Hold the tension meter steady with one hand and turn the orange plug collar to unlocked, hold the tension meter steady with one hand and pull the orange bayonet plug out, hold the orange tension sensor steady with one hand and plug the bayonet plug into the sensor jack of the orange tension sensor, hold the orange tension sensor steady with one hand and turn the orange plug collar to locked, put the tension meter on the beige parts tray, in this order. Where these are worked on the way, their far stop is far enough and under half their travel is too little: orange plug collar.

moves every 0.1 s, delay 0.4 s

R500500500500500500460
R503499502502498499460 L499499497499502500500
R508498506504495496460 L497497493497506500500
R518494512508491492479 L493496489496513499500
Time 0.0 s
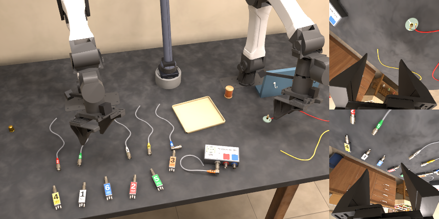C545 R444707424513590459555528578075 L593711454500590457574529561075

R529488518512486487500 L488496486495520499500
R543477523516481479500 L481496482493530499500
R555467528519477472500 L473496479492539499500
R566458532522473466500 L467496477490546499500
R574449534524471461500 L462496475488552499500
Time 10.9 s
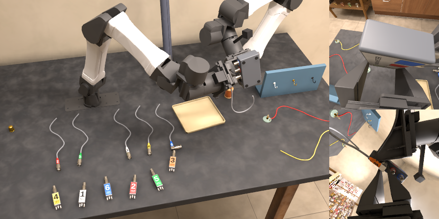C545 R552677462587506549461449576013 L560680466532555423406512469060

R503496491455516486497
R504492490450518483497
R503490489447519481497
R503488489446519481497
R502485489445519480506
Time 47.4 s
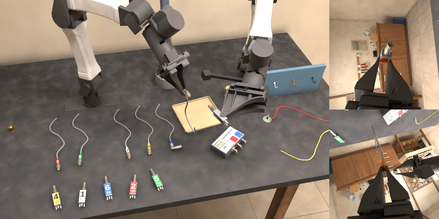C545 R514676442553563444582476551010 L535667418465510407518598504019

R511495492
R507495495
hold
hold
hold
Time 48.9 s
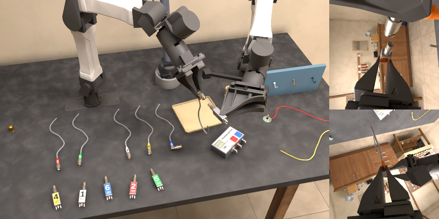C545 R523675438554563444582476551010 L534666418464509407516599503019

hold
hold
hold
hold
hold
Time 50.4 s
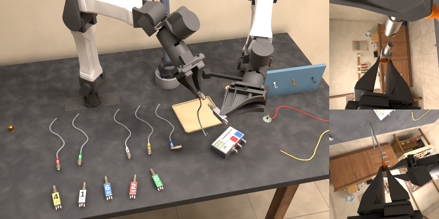C545 R523675438554563444582476551010 L534666418464509407516599503019

hold
hold
hold
hold
hold
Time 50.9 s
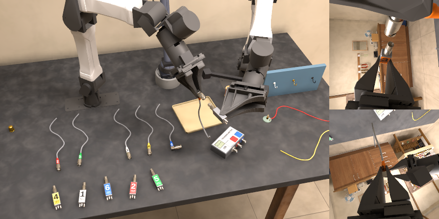C545 R523675438554563444582476551010 L534666418464509407516599503019

hold
hold
hold
hold
hold
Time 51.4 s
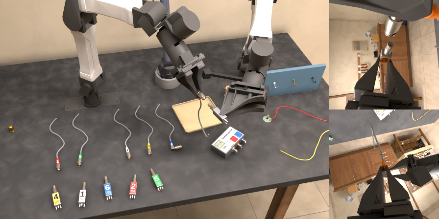C545 R523675438554563444582476551010 L534666418464509407516599503019

hold
hold
hold
hold
hold
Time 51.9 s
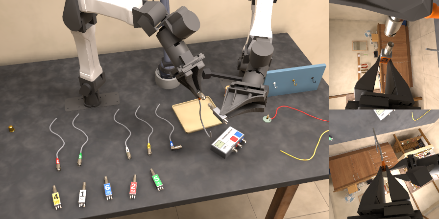C545 R523675438554563444582476551010 L534666418464509407516599503019

hold
hold
hold
hold
hold
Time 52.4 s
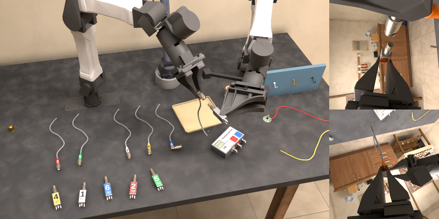C545 R523675438554563444582476551010 L534666418464509407516599503019

hold
hold
hold
hold
hold
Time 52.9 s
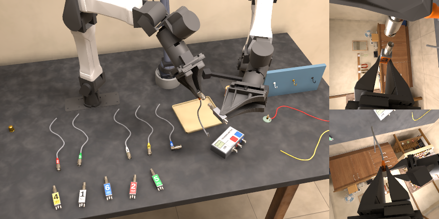C545 R523675438554563444582476551010 L534666418464509407516599503019

hold
L501490504
hold
hold
hold
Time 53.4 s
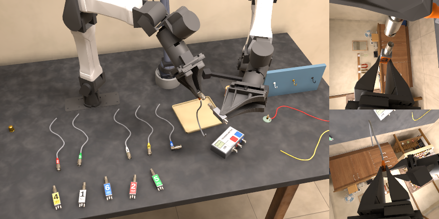C545 R523675438554563444582476551010 L534666418464509407516599503019

hold
hold
hold
hold
hold
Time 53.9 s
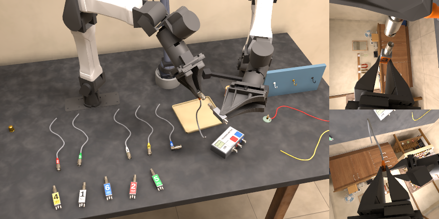C545 R523675438554563444582476551010 L534666418464509407516599503019

hold
hold
hold
hold
hold
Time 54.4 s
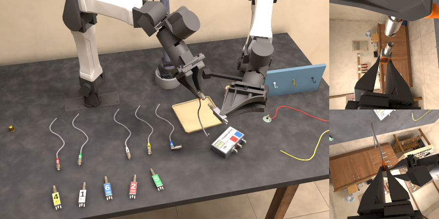C545 R523675438554563444582476551010 L534666418464509407516599503019

hold
hold
hold
hold
hold
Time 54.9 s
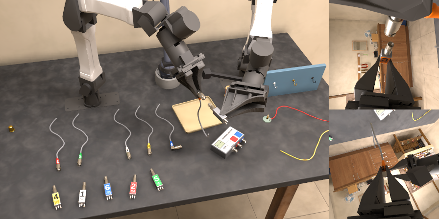C545 R523675438554563444582476551010 L534666418464509407516599503019

hold
hold
hold
hold
hold
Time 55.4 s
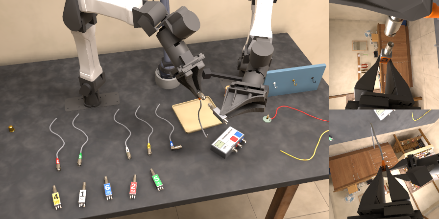C545 R523675438554563444582476551010 L534666418464509407516599503019

hold
hold
hold
hold
hold
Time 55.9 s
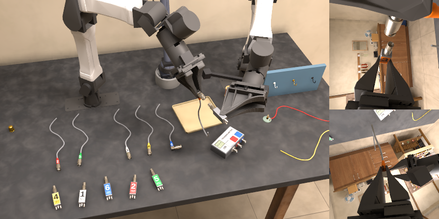C545 R523675438553563444582476551010 L534666418464509407516599503019

hold
hold
hold
hold
hold
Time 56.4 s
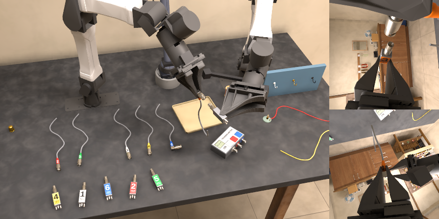C545 R523675438553563444582476551010 L534666418464509407516599503019

hold
hold
hold
hold
hold
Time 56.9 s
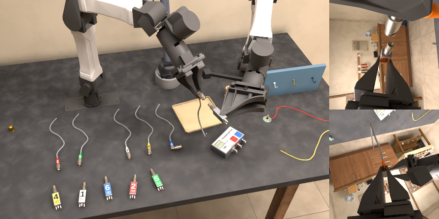C545 R523675438554563444582476551010 L534666418464509407516599503019

hold
R502499499499500502500
R501500500499499504500
R502501498
R504502495499500505500
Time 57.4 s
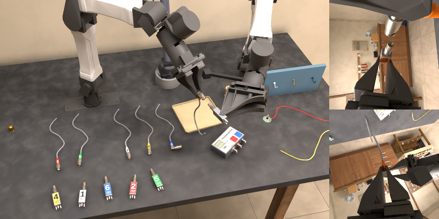C545 R523675438553563444582476551010 L534666418464509407516599503019

R505503493500500504500
R507503491
R506502492
R505501494500499502500
hold
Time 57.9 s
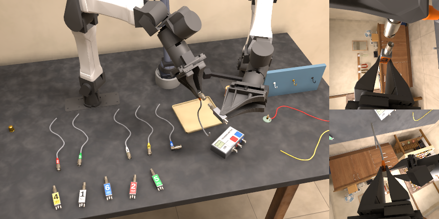C545 R523675437553564444583477552010 L534666418464509407516599503019

R502499496500499501500
hold
hold
hold
hold
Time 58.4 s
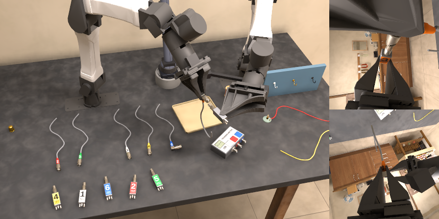C545 R525675436552565444583478551010 L534666418464509407516599503019

hold
hold
hold
hold
hold
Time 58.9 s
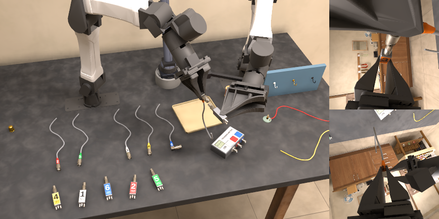C545 R525675436552565444583478551010 L534666418464509407516599503019

hold
hold
hold
hold
hold
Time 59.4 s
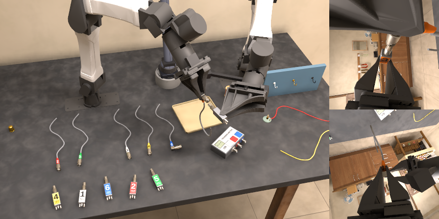C545 R525676436552565444583478552010 L534666418464509407516599503019

hold
hold
hold
hold
hold
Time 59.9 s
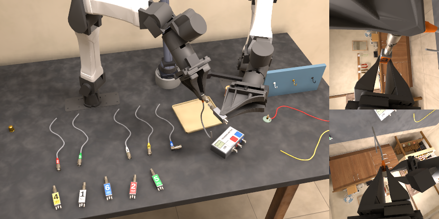C545 R525676436551565445583479552010 L534666418464509407516599503019

hold
hold
hold
hold
hold
